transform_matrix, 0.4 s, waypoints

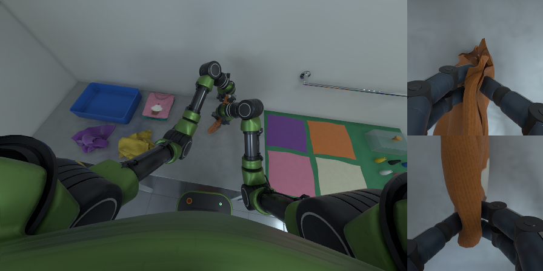R 524 -49 166, 29 9 -95, -23 -96 -16, 4, tips 0 -17 145, 12 3 147, -12 6 147. L 667 -74 167, 24 -13 -96, -21 -97 8, 3, tips 0 12 145, 12 -7 147, -12 -10 145. Base. Head 5 62. Camera 99 5 784, 46 4 -88, 9 -100 0
right matrix: 0.931 -0.228 0.285 0.524 -0.263 -0.960 0.091 -0.049 0.253 -0.160 -0.954 0.166; gripper: 0.004; thumb: 0.000 -0.017 0.145; index: 0.012 0.003 0.147; middle: -0.012 0.006 0.147
left matrix: 0.948 -0.212 0.239 0.667 -0.185 -0.974 -0.131 -0.074 0.261 0.080 -0.962 0.167; gripper: 0.003; thumb: 0.000 0.012 0.145; index: 0.012 -0.007 0.147; middle: -0.012 -0.010 0.145
base: 0.000 0.000 0.000
head: 0.089 1.083

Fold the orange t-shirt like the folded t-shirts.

right matrix: 0.912 -0.250 0.324 0.519 -0.285 -0.956 0.066 -0.029 0.293 -0.153 -0.944 0.208; gripper: 0.000; thumb: 0.000 0.003 0.137; index: 0.012 -0.012 0.139; middle: -0.012 -0.009 0.140
left matrix: 0.932 -0.257 0.257 0.661 -0.205 -0.955 -0.213 -0.059 0.300 0.146 -0.943 0.208; gripper: 0.000; thumb: 0.000 -0.004 0.137; index: 0.012 0.008 0.140; middle: -0.012 0.000 0.141
base: -0.001 0.000 0.000
